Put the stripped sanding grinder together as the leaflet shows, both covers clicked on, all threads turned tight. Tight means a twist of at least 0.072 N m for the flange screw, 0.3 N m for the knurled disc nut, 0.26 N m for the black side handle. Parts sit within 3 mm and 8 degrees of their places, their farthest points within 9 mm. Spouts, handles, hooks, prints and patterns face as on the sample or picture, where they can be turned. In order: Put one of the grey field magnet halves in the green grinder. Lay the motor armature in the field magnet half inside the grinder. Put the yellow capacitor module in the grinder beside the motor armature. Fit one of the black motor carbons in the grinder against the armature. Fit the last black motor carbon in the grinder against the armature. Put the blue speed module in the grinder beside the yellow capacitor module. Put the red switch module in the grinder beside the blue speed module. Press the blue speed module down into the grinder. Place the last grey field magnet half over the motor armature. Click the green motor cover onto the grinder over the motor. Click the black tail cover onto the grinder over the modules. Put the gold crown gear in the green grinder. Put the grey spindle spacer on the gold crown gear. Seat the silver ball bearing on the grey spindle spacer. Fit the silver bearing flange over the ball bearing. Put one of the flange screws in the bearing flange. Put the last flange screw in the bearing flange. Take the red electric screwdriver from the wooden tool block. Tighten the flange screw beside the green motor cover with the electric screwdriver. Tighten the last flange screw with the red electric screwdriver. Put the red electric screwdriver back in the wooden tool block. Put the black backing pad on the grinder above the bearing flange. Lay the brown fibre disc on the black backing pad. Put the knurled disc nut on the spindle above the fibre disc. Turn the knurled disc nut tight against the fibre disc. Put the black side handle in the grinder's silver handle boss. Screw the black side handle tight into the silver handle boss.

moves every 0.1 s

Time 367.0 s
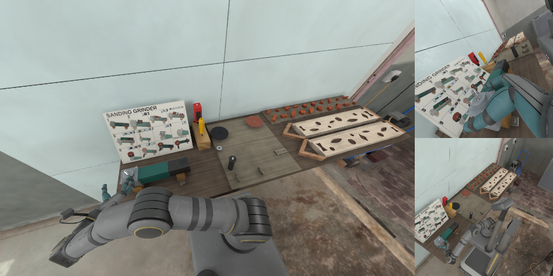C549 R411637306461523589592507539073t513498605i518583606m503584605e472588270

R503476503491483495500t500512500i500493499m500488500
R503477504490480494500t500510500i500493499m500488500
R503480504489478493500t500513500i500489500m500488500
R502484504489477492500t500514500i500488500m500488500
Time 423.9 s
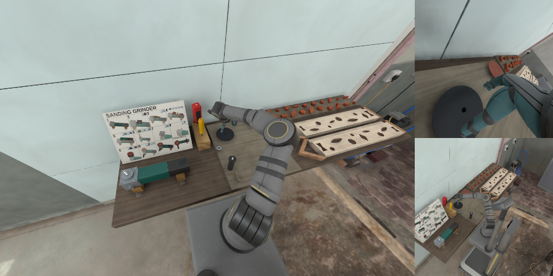C549 R533654399497600498582504557081t513490603i518587605m503590605e558583321

R502514501500526500500
R502513500500524500500
R501512500500519501500
R501510500500515501500
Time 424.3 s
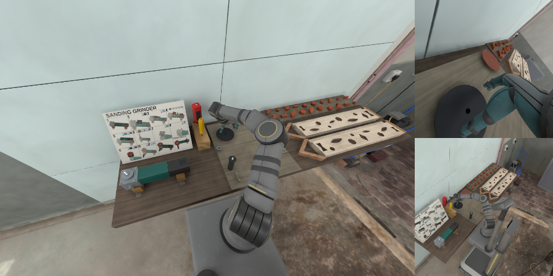C549 R533658400496600498593504536081t513490603i518587605m503590605e554587326

hold
hold
hold
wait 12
R500505500
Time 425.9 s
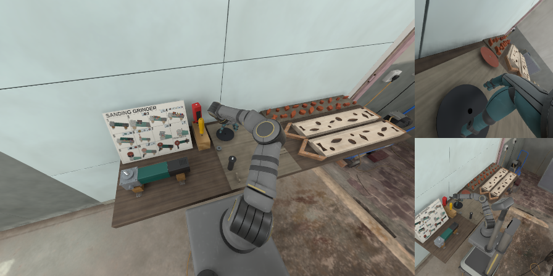C549 R533659400495600499595505530081t513490603i518587605m503590605e553588327

R500510500
R500515500
R501516500
R501514500
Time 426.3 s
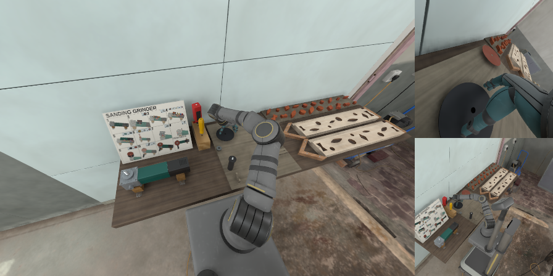C549 R533663400496600499595505530081t513490603i518587605m503590605e552590328

R501510500
hold
hold
R500502500i500502499
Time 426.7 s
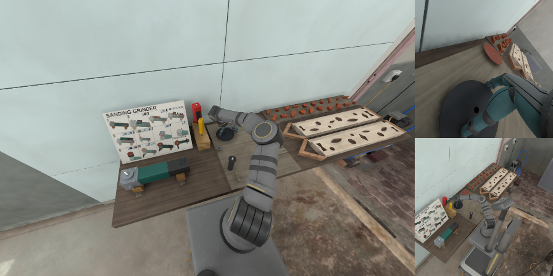C549 R533665400495600499595505530081t513489603i518588605m503590605e552591328

Rt500508502i500499500m500495500
hold
Rm500495500
Rt500506502m500499500
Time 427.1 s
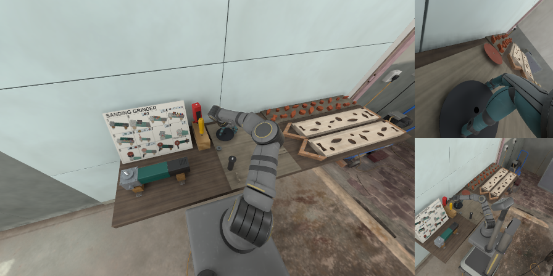C549 R533665400495600499595505530081t513490603i518587605m503585605e552591328

Rt500513503i500496502m500499501
hold
R501501500498500503500m500499500
R501498500496500509500
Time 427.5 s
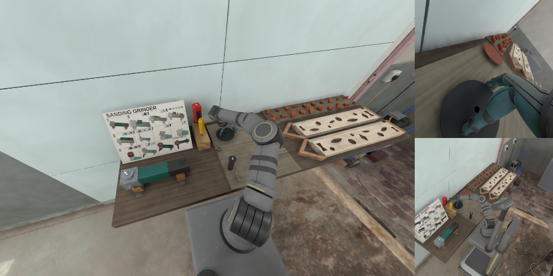C549 R533665400494600499595506530080t513492604i518586605m503584606e553591328

R502496501494500516500m500499500
R503493501493500521500i500496501
R504492501493500524500t500506500m500499500
R504491502493500525500t500504500i500497501m500499500
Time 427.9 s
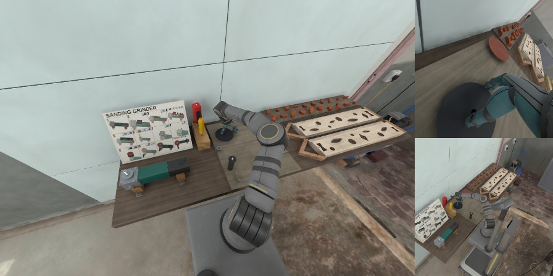C549 R533663400476597492592525529068t513502606i518582606m503583606e557592326

R505491502493500525500t500504500i500497501m500498500
R504493502493500522500t500497499i500498499m500496500
R503495501496500515500t500498499i500500499m500496500
Ri500501499m500496500
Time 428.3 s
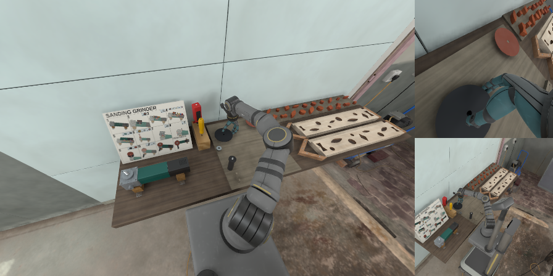C549 R534661400454588485584548526064t513503605i518579606m503580606e562595325

Rt500501499i500498499m500496499
Rt500502500m500495500
Rt500503500i500497500m500495500
Rt500504500i500495500m500495500
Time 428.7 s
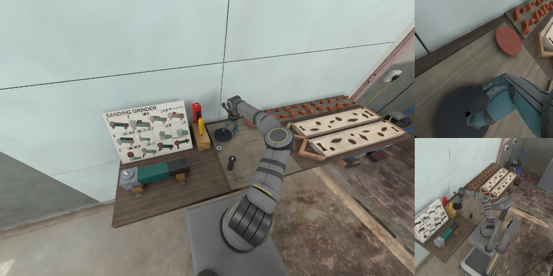C549 R534660400452587485582550526059t513504605i518577605m504574605e563596325

Ri500495500m500495500
Rt500503500m500495500
Rt500504500i500495500m500495500
Ri500495500m500495500
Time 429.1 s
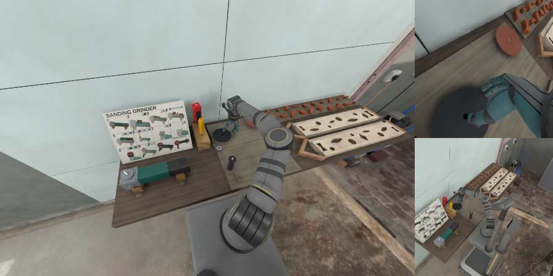C549 R534660400452587485582550526049t513508605i518572605m504569605e563596325

Rt500503500i500495500m500495500
Rt500504500i500495500m500495500
Rt500504500i500495500m500495500
Rt500504500i500495500m500495500
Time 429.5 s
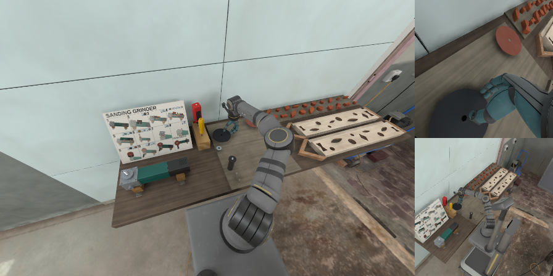C549 R534660400452587485583550526039t513512605i517565605m504563605e563596325

Rt500504500i500495500m500495500
Rt500504500i500495500m500495500
Rt500505500i500495500m500495500
Rt500505500i500495500m500495500
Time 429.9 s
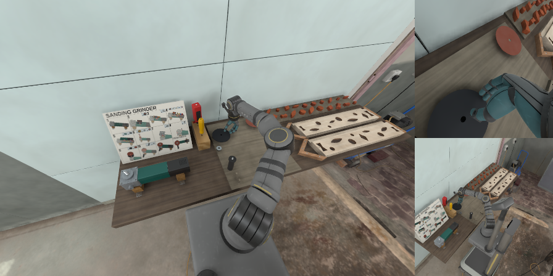C549 R534660400452587485583550526029t513517605i517559605m504557605e563596325

Rt500505500i500495500m500495500
Rt500505500i500495500m500495500
Rt500505500i500495500m500495500
Rt500505500i500495500m500495500
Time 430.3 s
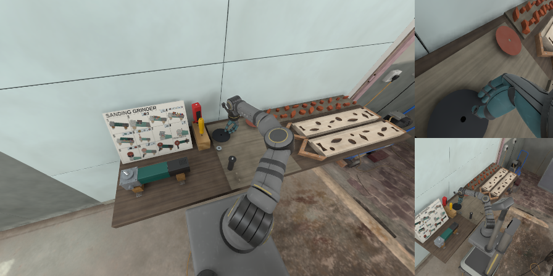C549 R534660400452587485583550526017t513523605i517554605m504551606e563596325

Rt500506500i500494500m500495500
Rt500506500i500494500m500494500
Rt499506500i500494500m500494500
Rt499506500i500494500
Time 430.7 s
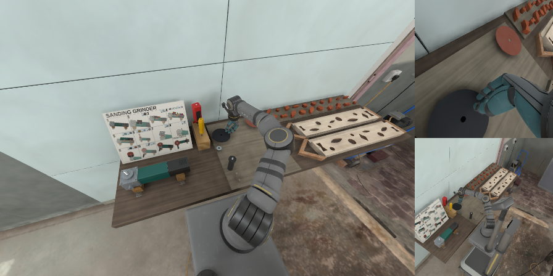C549 R534660400452587485583550526004t513529605i517547606m504544606e563596325

Rt500501500i500498500m500503500
R501499500501500497500t500494499i500509499m500511499
R502498500502500493500t500487499i500515499m500516500
R501500499504500488500t500483500i500519500m500518500
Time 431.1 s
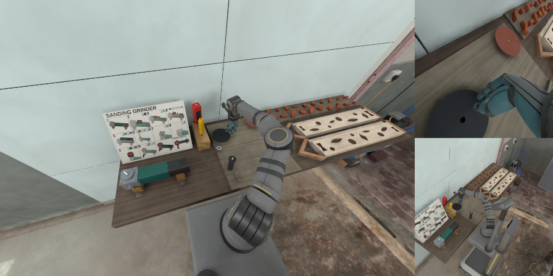C549 R534660400454588486584548526012t513526604i517551605m504552605e563595325

R500503499505500485500i500514500m500514500
R498507499504500486500
R497508499504500488500
R497508499
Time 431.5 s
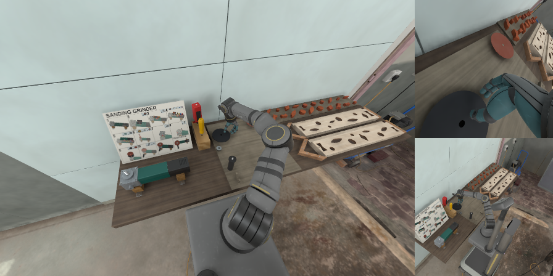C549 R534662400467594490590534528039t513514605i517565605m504565605e560592325

R497507499i500501500
R496505499
R495503499
R494502498
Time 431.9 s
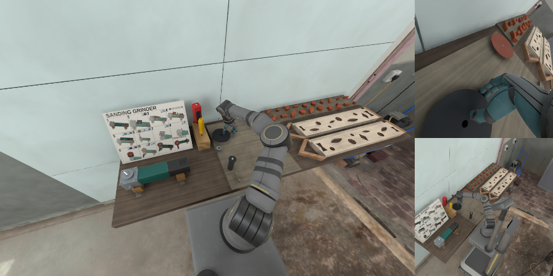C549 R533664399470595491591531529040t513513605i518566605m504566605e559592326

R494500498
R496499498498500506500
R498496499495500513500
R500495500493500520500
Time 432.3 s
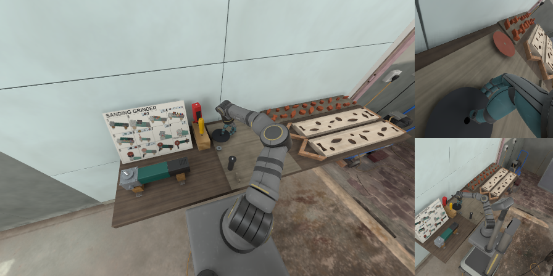C549 R532664399466594490589535528040t513513605i518566605m504566605e560593326

R502493501493500523500
R502493501493500525500
R502493501493500525500
R502494501492500525500
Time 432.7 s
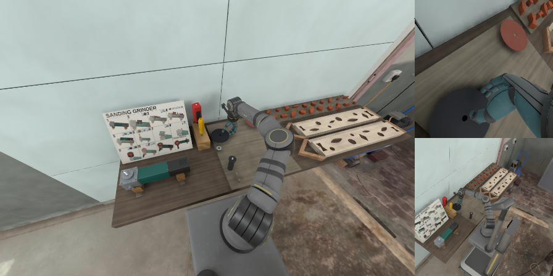C549 R531662399445582483578558525040t513513605i518566605m504566605e564597325

R502494501492500524500
R501495500493500523500
R500496500494500521500
R499496500495500519500
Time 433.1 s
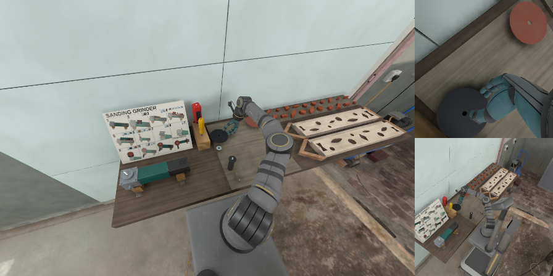C549 R531659399427564477561577519040t513513605i518566605m504566605e566603325

R498497499495500516500
R496497499496500512500
R494498498497500508500
R494498498
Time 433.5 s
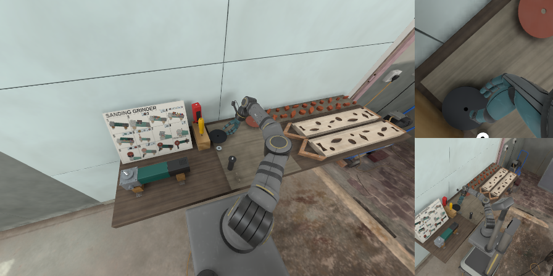C549 R530658398418552475549586516040t513513605i518566605m504566605e566607326

hold
hold
hold
hold
R501501500502500493500
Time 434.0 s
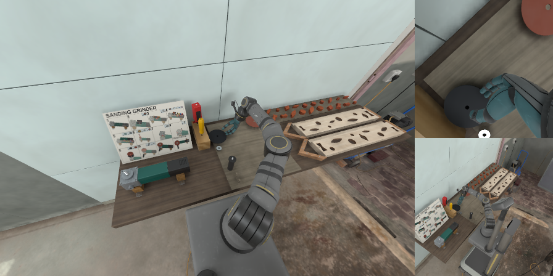C549 R529658398417550474548587515040t513513605i518566605m504566605e566607326

R503502499505500485500
R502504499507500479500
R500505498508500476500
R497507498508500475500
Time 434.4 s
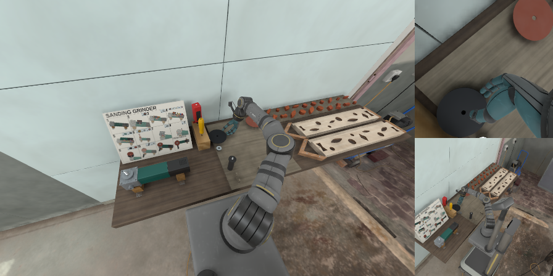C549 R530660398427565477562576520040t513513605i518566605m504566605e566603324

R494507498508500475500
R492507498508500475500
R491506497508500475500
R490505497507500478500
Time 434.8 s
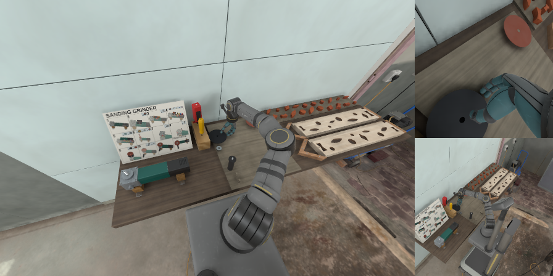C549 R528662397447583484579555525040t513513605i518566605m504566605e563596324

R488503496506500482500
R488502497
R490501497502500494500
R492500497
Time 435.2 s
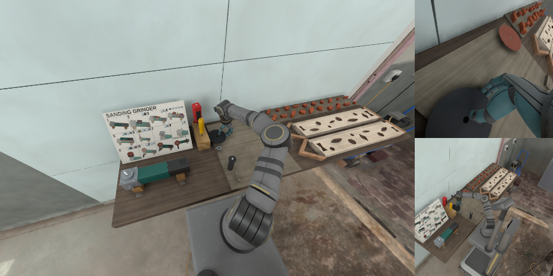C549 R525664396460591488587541528040t513513605i518566605m504566605e559592325

R494500498499500500500
R497498499498500506500
R500496501496500513500
R503495501494500519500
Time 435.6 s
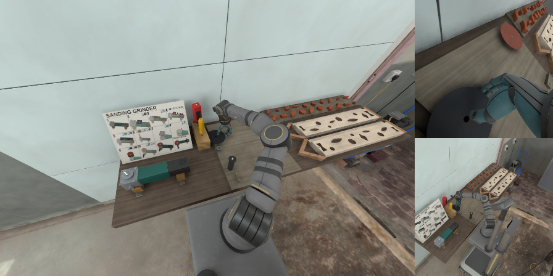C549 R524663396457589487585545527040t513513605i518566605m504566605e560593325

R505495502493500521500
R505494502493500522500
R506495502493500522500
R505494501493500523500
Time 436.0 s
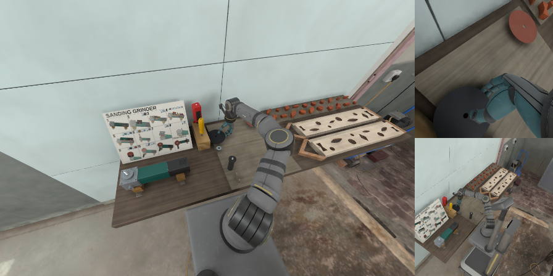C549 R525661396439577481573564523040t513513605i518566605m504566605e564597325

R505495501494500522500
R503495501494500521500
R501496500495500518500
R500497500496500513500
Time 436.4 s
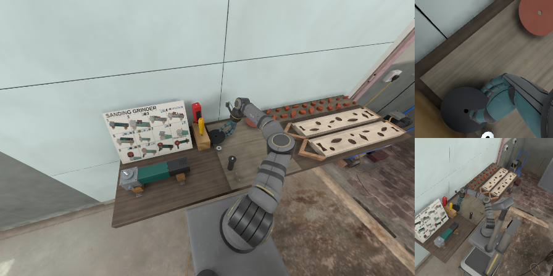C549 R525659396423560476557580518040t513513605i518566605m504566605e567603324

hold
hold
hold
hold
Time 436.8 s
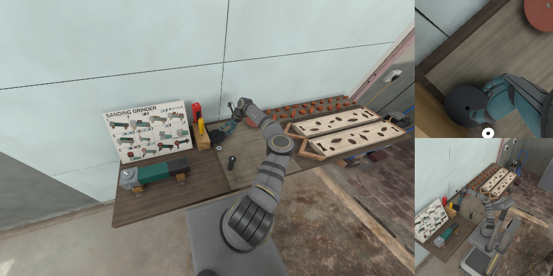C549 R525659396420554475552584516040t513513605i518566605m504566605e567605325

R498500499499500501500t500504500i500497500m500497500
R496500499499500503500t500506500i500495500m500495500
R494500498499500504500i500495500
R493501498499500504500t500505500i500495500m500495500
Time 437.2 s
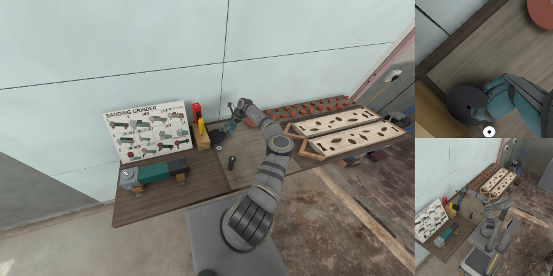C549 R524659396418552475549586516031t513518605i517561605m504562605e567606325

R494502498499500503500t500505500i500495500m500495500
R495503499t500505500i500495500m500495500
R497503499499500502500t500505500i500495500m500495500
R499504500499500502500t500505500i500495500m500495500
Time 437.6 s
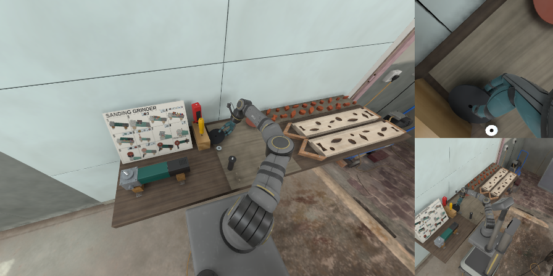C549 R523660395417550474547587515019t513524605i517555605m504556605e567606325

R500504500499500503500t500505500i500495500m500495500
R501505501t500505500i500495500m500495500
R502505501500500502500t500506500i500495500m500495500
R502504501t500506500i500495500m500495500
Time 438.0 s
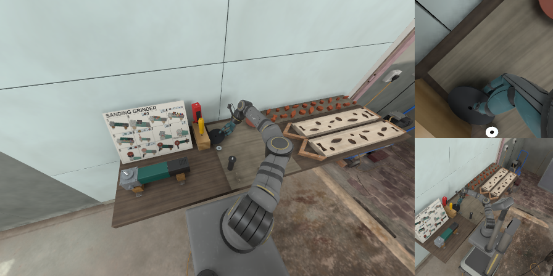C549 R523661396416547474545588514007t513530605i517550606m504550605e567608325

R502504501t500506500i500494500m500495500
R502503500t500506500i500494500m500495500
R502502500t500502500i500494500m500495500
R502501500t500507497i500496498m500498499
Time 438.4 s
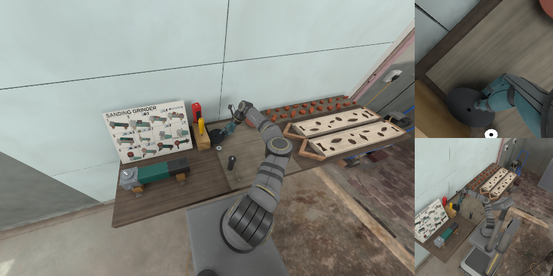C549 R523662396416547474545588514001t513532606i518545606m504546606e567609325

R501499500t502518492i499490495m500496497
R502498501t503528486i499485492m500494495
R504495501t504530485i499484491m500492495
R506493502i500483491
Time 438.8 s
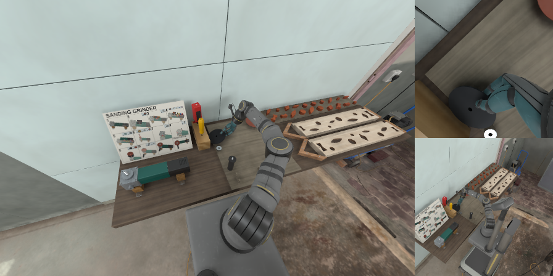C549 R524661396416547474545588514000t512535604i515546606m503546605e567609325

R508491503t504526487i501481491
R510490503
R508492503
hold
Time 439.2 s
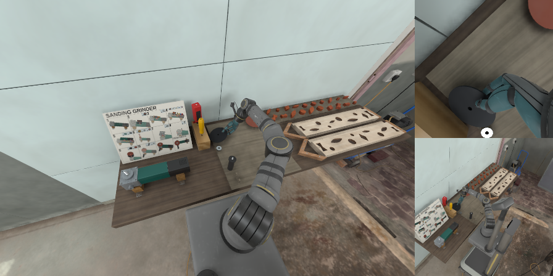C549 R527659397416547474545588514000t513535604i517545606m502546605e567608325

hold
R500499500
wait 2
R500489500
R500478500
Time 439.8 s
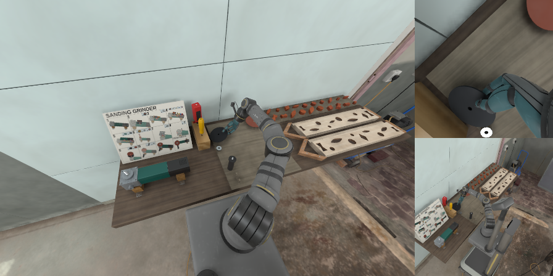C549 R527658397416547474545588514000t513535604i518545606m502546605e567608325

R500459497500498501500
R501446491500497502500
R502441477499494503500
R502446462499492504500
